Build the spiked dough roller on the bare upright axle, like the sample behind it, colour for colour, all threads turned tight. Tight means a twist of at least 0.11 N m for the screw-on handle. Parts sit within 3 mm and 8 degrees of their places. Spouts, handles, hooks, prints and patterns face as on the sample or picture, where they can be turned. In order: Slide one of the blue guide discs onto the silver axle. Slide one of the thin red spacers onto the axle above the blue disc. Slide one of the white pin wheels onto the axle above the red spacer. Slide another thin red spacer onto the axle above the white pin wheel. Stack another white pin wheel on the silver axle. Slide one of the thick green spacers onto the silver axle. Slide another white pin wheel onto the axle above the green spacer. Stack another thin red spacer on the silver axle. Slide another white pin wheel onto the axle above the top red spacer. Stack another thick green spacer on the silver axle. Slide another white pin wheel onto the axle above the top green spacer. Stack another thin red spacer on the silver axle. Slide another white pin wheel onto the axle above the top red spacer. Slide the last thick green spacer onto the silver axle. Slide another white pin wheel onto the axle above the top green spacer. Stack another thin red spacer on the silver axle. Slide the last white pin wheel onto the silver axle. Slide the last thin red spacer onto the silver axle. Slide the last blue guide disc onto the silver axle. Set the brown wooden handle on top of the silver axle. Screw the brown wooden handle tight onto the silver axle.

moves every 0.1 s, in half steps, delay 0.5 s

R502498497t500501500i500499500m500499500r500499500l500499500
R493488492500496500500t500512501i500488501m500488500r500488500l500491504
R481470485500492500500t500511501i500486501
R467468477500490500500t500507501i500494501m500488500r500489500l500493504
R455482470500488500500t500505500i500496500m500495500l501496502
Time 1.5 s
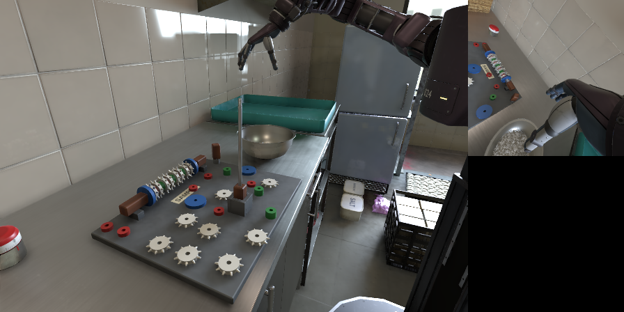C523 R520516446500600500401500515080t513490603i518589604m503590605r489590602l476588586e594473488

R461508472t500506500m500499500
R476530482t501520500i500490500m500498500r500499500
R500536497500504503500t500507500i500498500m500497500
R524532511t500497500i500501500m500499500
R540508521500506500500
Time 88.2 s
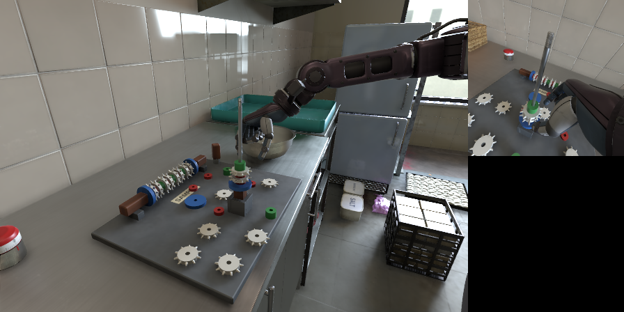C523 R513555378479591464413500549027t513512605i513566606m506537556r491535549l482534544e607504368

R436536420516482492500l500500501
R413528433516492492500r500500501e384520545
R401522448518504493500l500500501
R400518468518516493500
R409520487515524494500
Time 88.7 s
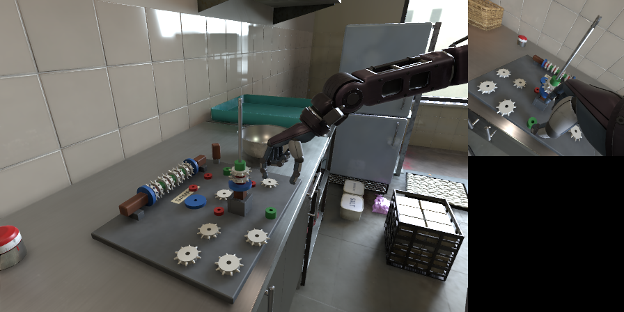C523 R524564363489597477408499540029t513510604i513568606m506536562r492533554l482532548e615506363

R428522505514528495500
R446524511511528496500
R465526513507520498500
R479524511504512498500
R491516505503506500500
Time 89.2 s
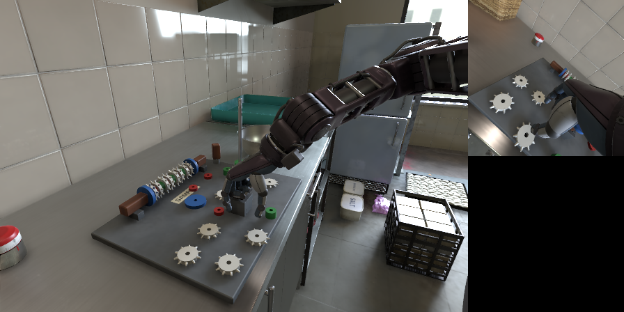C523 R503572349497600492407501537029t513510604i513568606m506536562r492533555l482532550e585512373

hold
hold
hold
R497508500e497498500
R494518505e496502499
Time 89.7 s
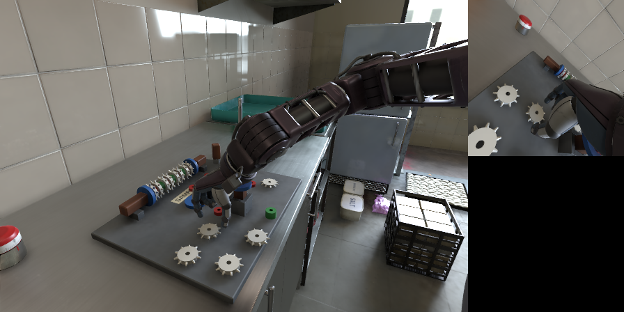C523 R490579352500600499416500555029t513510604i513568606m506536562r492533555l482532550e567518372

R492526507
R494526505
R497520500
R498514499
R500508497
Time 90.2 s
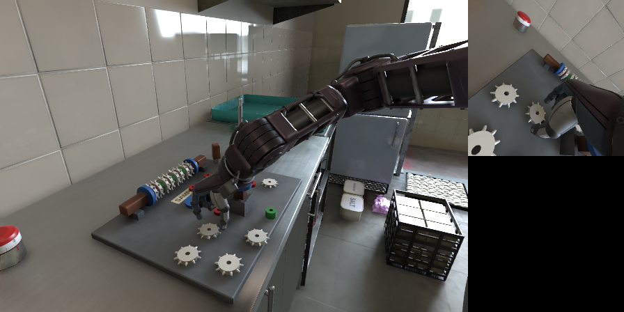C523 R489581352500600500417500556029t513510604i513568606m506536562r492533555l482532550e567519372

hold
hold
Rt500504500i500496500
Rt500505500m500500499
Rt500510499i501491499m500500498r500500498l501501498
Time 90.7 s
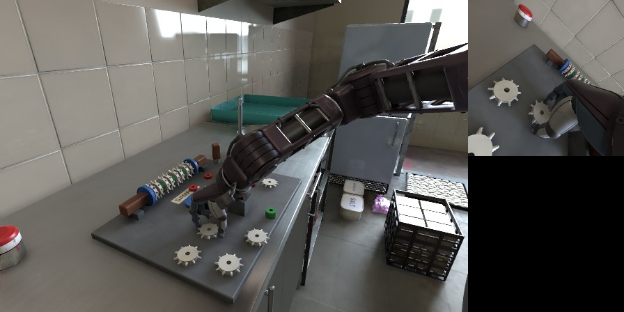C523 R488586354500600500417500556029t513510604i513568606m506536562r492533555l482532550e565521371

Rt500513498i501487498m500500497
Rt500512498i501487498m500500497r500500497
R501498496496502502500t500497500i500502500m500500502r500500501l500500502
R503498492491502505500t500496500i500503500l500500502
R506498489487502510500t500496500i500504500
R508500486482502514500i500502500
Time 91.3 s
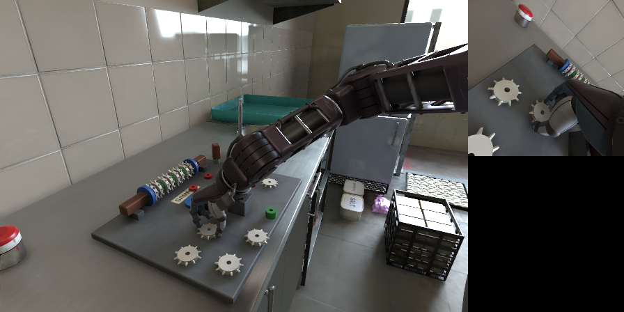C523 R488586353500600500417500556020t513517604i513563605m506536561r492533555l482533549e565522371

R508500483477504517500t500500501i500500501
R509500482472504519500i500499500
R512500481472504519500t500504500i500496500
R510500480472504519500t501509499i501491499m500500498r500501499l500500499
R508502483477502517500i501492499m500500497r500500497l500500498
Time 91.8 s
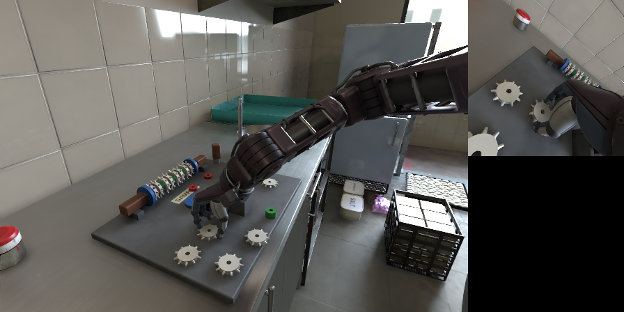C523 R489586352495600493418500557024t513514604i513565605m506536562r492533555l482533550e568522371

R505502486482502514500t500506499i500495499e525506497
R506502489487502510500t500505499i500496499m500500497r500500498l500500498e520502498
R505500491489502507500t500503500i500497500r500501498l500500498
Rt500502500i500498500r500501499
R500500497t500501500l501500500
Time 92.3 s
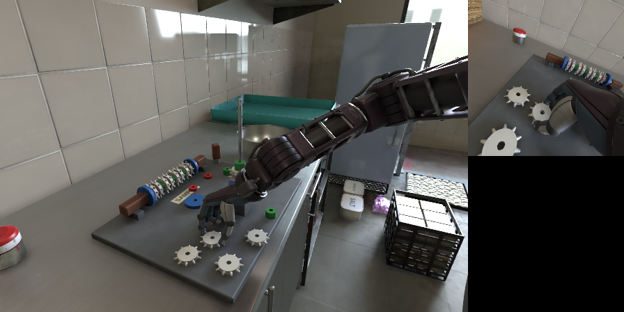C523 R491586347478593471420500560019t513517604i513562605m506536562r492534555l482533549e579526370

Rm500500501r500500501
Ri500498500m500500502r500500502l500500502
Rt500503499i500497499
Rt501507499i501493499m499500500r500500499l500501500
R498498499t500508499i501492499m500500498r500500498l500500498
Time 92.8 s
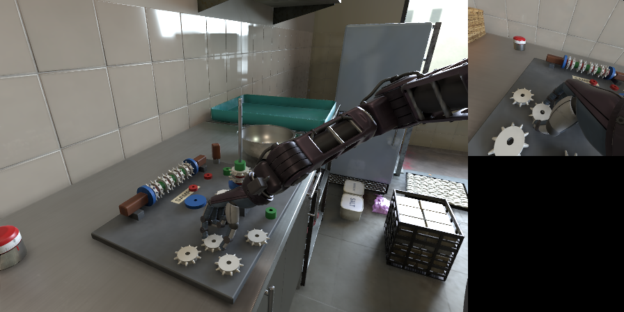C523 R492586345472588462421500561019t513517605i513562606m506536558r492534551l482533546e583527370

R498486499t500507499i501493499m500500497
R498468499500498500500r500500498l500500498
R498442499502496501500m500500498
R497422498500494500500t501507499m500501498r500501498l501501498
R496406499500492500500
R494400501500492500500e506436512
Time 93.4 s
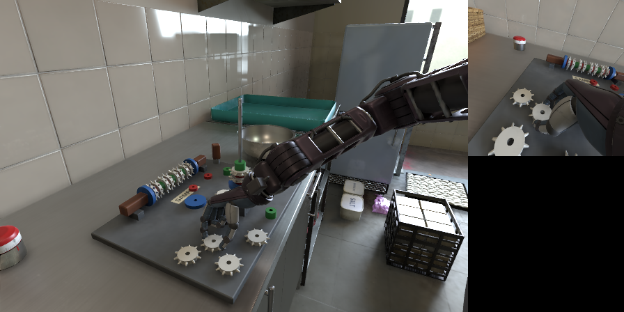C523 R492586345472588462421500561018t512518604i513562605m505536558r492534551l482534547e583527370

R495394504500490500500
R497394508501490498500
R503394512501490498500
R505396516500492500500
R510398526500492500500
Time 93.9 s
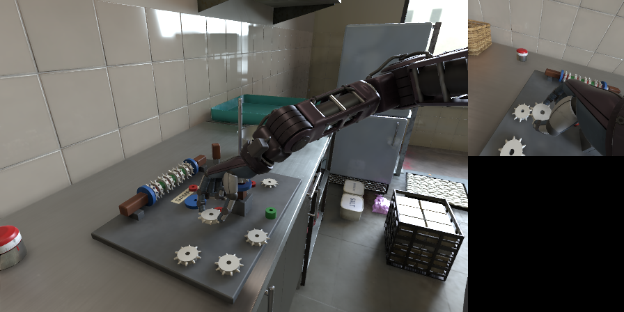C523 R491568346473588461418500557019t513518604i513561605m505537555r492535549l482534544e584518372

R515404532500492500500
R522408540500492500500
R526416548500494500500
R531430554501496498500
R533448559e529486492
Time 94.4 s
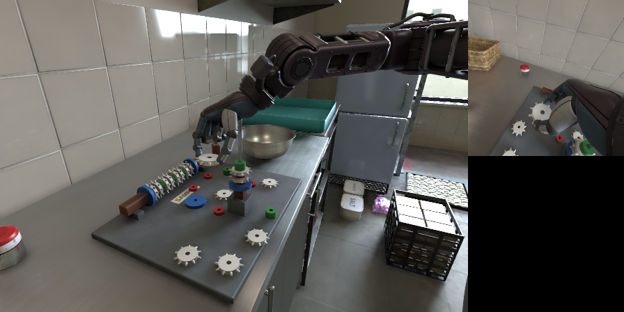C523 R492541349476588460414500551019t513518604i513561605m505537555r492535549l482534544e587503373

R535472560e529496492
R532494557e526502492
R523510543
R515512527
R507510511
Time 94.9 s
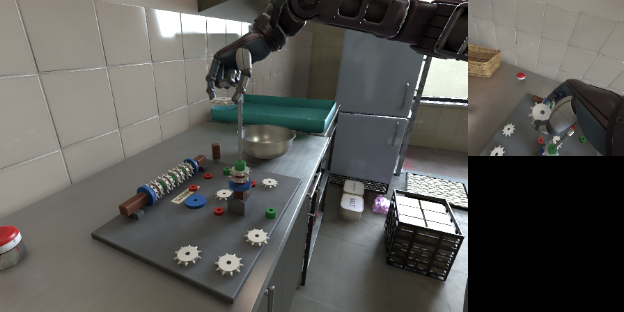C523 R499520362479589459411500546019t513518604i513561605m505537555r492535549l482534544e594495372

hold
hold
hold
hold
R500504497
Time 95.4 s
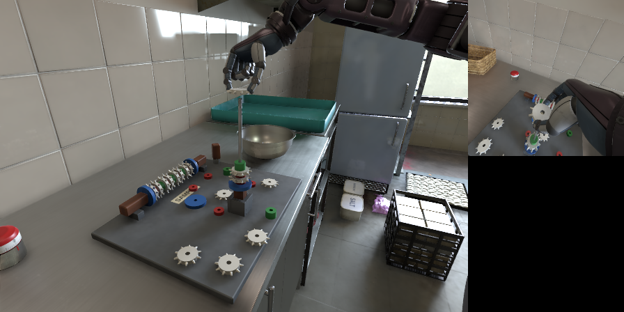C523 R505519374479589459411500546019t513518604i513561605m505537555r492535549l482534544e599496370

R500506497
R500508497
R500508497
R500508497
R500506497
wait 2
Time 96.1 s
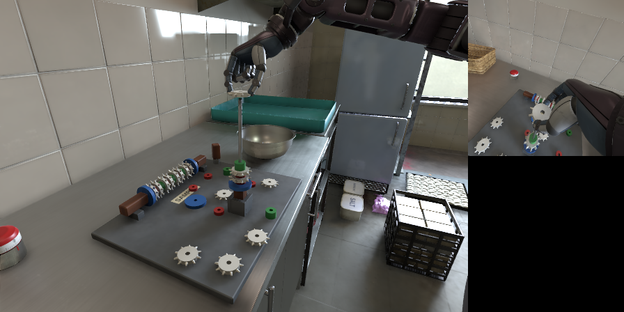C523 R505520374479589459411500546019t513518604i513561605m505537555r492535549l482534544e600496370

hold
R498518496
R498540496
R500566497
R501582498
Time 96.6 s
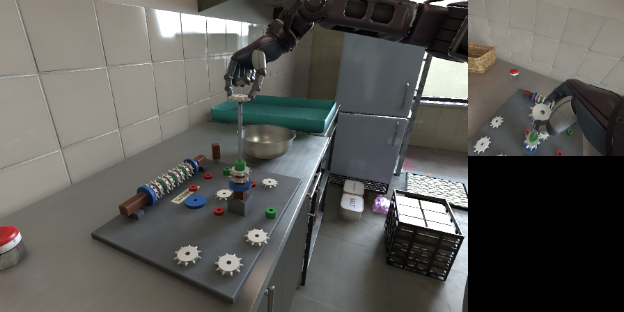C523 R505522374479589459411500546019t513518604i513561605m505537555r492535549l482534544e600497370

R500592497
R500590497
R500580497
R500564497
R500544497
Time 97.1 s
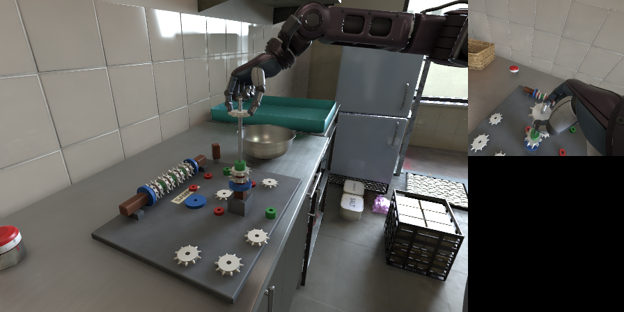C523 R505532374479589459411500546019t513518604i513561605m505537555r492535549l482534544e601499370

R498526499
R500512497e496494502
R500504497e500494500
hold
hold
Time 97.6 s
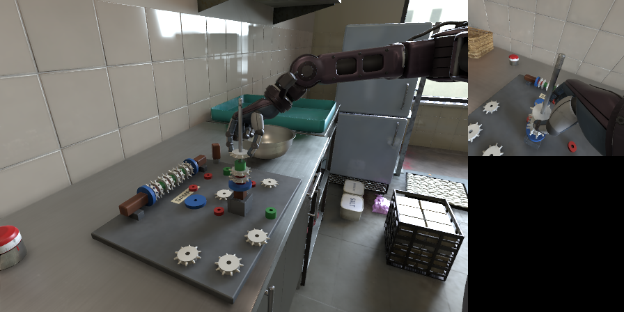C523 R505553374479589459411500546019t513518604i513561605m505537555r492535549l482534544e601506370

R500496497t500505499i501495499
R500494497t500502500i500498500
R498492499t500499500i500501500
R498488499t500497500i500503500
R500484497t500495500i500505500
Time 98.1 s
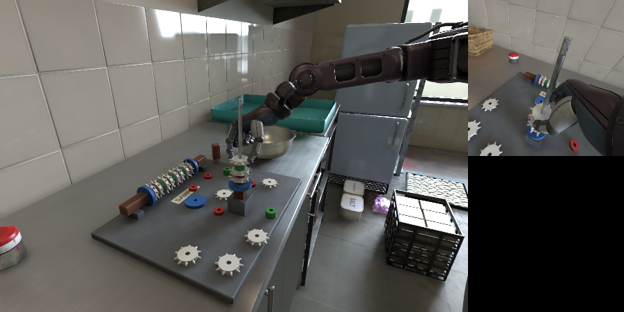C523 R505555374479589459411500546019t513518604i513561605m505537555r492535549l482534544e600506370

R501482498t500493500i500507500m500499503r500500502l500499501
R509488515501504498500i500505500m500500505r500500503
R517498533501508498500t500497500m500500505l500499504
R528516549500514500500m500500504r500500503l500499504
R535534560500520500500
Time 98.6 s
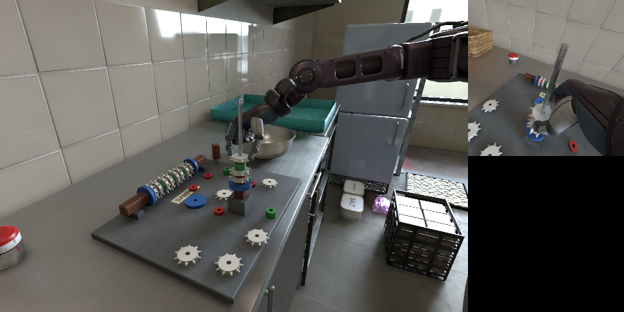C523 R505554374479589459411500546022t512516605i513564605m505537555r492535549l482534544e600506370

R535550563502524501500m500500502
R532560563500524500500r500500501l500500501
R526568558500526500500l500500501
R518572552501524498500r500499501
R511568539503520500500
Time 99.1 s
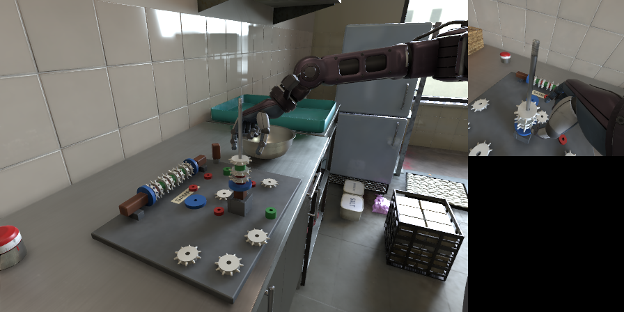C523 R510554382476589461415500552031t512510605i513569605m505537561r492535553l482533548e603505369

R504558528502516501500r500499501
R499544514500510500500e479508507
R498530506e484506505
R497514500
hold
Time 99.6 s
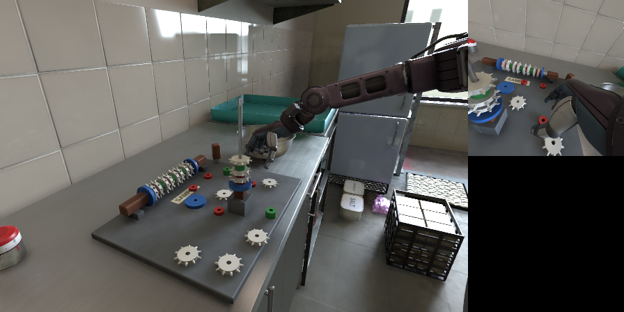C523 R516571398469589467428500569031t512510605i513569605m505537562r492535554l482532550e604510368

hold
hold
R491508498t500505500i500495500
R487518500
R484526501i500495500
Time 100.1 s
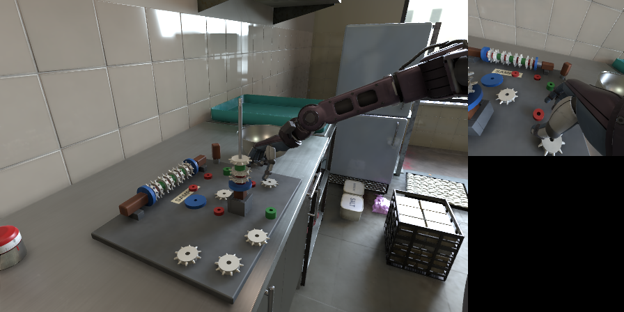C523 R516580401467589469432500573031t512510605i513569605m505537562r492534555l482532550e601513369

R489526501t500504500i500495500
R494520498t500501500i500498500
R497512498t500506499i500494499m500500499
R500506497t500502500i500499500m500499500
R500502497t500505499i500494499
Rt500500501i500501500m500500501
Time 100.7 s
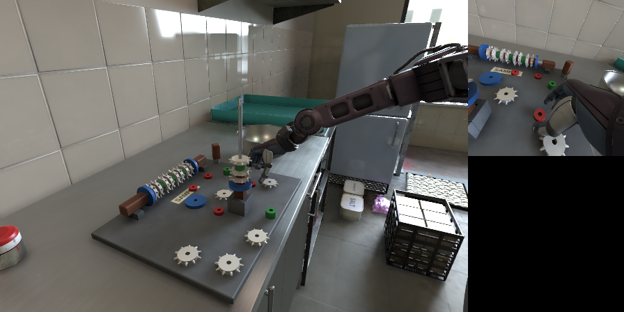C523 R514583401467589469432500573024t512514605i513565605m505537562r492534555l482532550e598515370

Rt500499500
Rt500504500i500497500
Rt500505500i500497500
hold
Rt500505500i500497500
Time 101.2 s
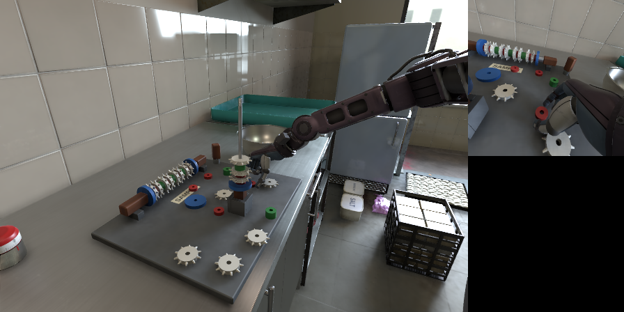C523 R514586402467589469432500573017t513518604i513560605m505536562r492534555l482532550e596516370

Rt499505500
Ri500496500
Rt499505499i500498500m500500499
Rt500510497i501493498m500500498r500500499l500501499
Rt501516495i502487496m500500497r500500497l501500498
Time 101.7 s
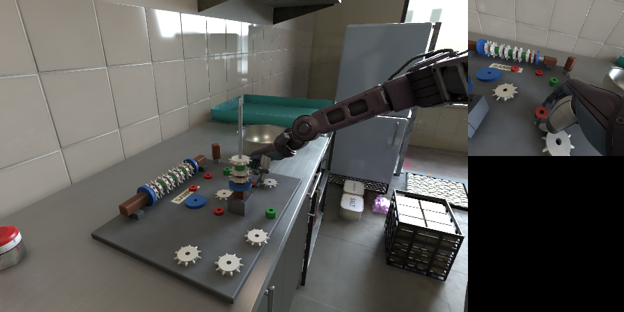C523 R514586402467589469432500573013t513521605i513557605m506537563r492534555l482532550e596516370

Rt501513496i502489496
R498496496t500507498i501494498m500500497l501500498
R498482496t500505499i501495499m500500497r500500498l500500498
R499464494500498500500r500500498
R499438489500492500500m500500497r500500498l500500498
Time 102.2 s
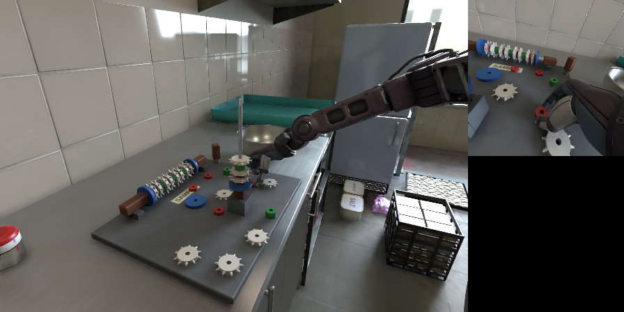C523 R514586402467589469432500573010t513524605i513556605m506537561r492534555l482533549e596516370

R499414482500488500500r500501498
R495400474500484500500
R495394468500484500500t500507498i500493498m500501498l500501499
R493392464500484500500t500509498i500492498r499501498
R489394461500484500500t501511497i501490497m500501498l500501499e514466498
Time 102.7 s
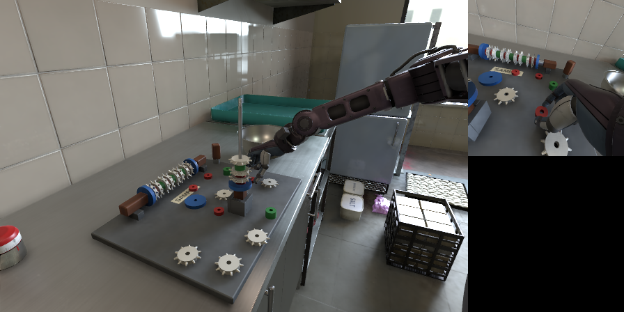C523 R514582401467589468431500572010t513524605i513556605m506537557r492534551l482533546e597515370

R487392462500482500500t501512497i502489497l500501499
R487392462500482500500t501513496i502487496r500501499l500501499
R488396460500484500500t501514496l500501499
R486400459500486500500t501515496i502486496
R486410459500486500500
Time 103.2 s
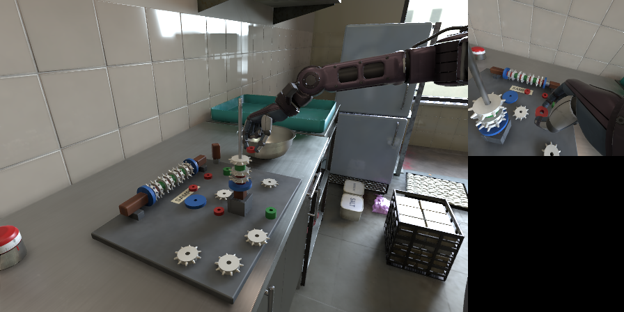C523 R513556394472589465422500563010t513524605i513556605m506538554r492535549l482534544e604507369

R486424459498488499500
R487448465498492499500
R489470471500494500500t500509497i501489497m500500499
R493488482t500505498i500493498
Rm500500501
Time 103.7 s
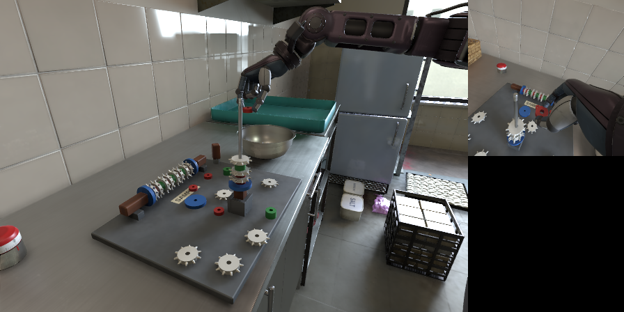C523 R510529385477589462414499551009t513525604i513555605m506538553r492536547l482535543e603500369

Rr500500501l500500501
Rt501507499i501494499m500499502
hold
R498500493
R496500489
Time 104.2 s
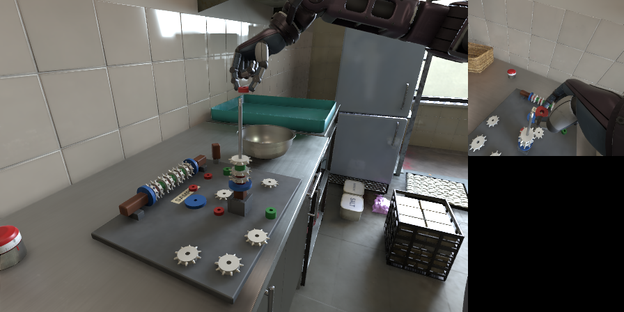C523 R507519378479589460411500546010t513524604i512555605m506538552r492536547l482535543e600497370

R494500488
R493500487
R494502488
R495502486
R495502486
R494502488e504494498
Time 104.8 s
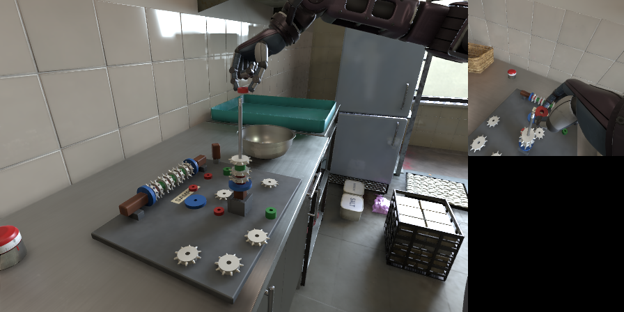C523 R507519377479589460411500546010t514524605i513556605m506537554r492536548l481535544e600497370

R496506492
R498508496
R500510497
R500510497
R500506497
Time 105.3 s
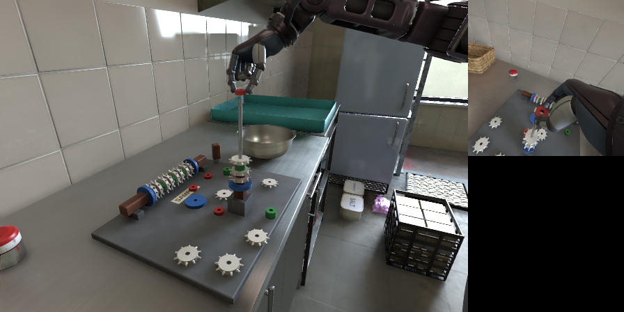C523 R506520375479589460411500546010t514524605i513556605m506537554r492536548l481535544e600497370

Rt499506498i501493498r500499500l501499500
hold
hold
R500518497
R500538497
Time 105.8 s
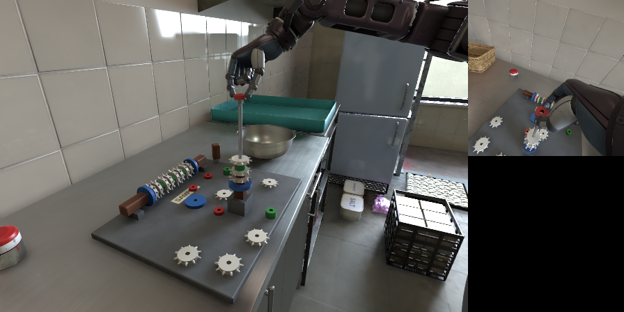C523 R505522374479589460411500546010t514524605i513556605m506537554r492536548l481535544e600496370

R500562497
R500578497
R498586499
R500586497
R498574496
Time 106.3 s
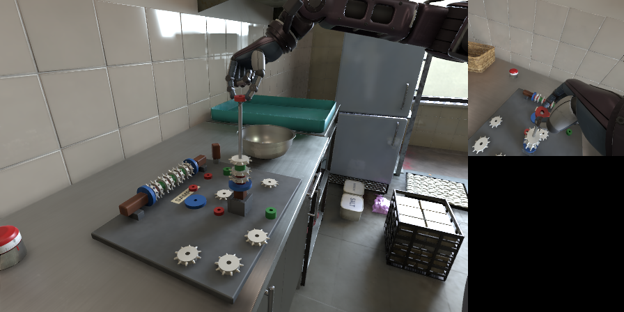C523 R505524374479589460411500546010t513523604i513555605m506537554r492535548l482534544e600497370

R500560497
R498540499
R500526497t501507499
R500512497
hold
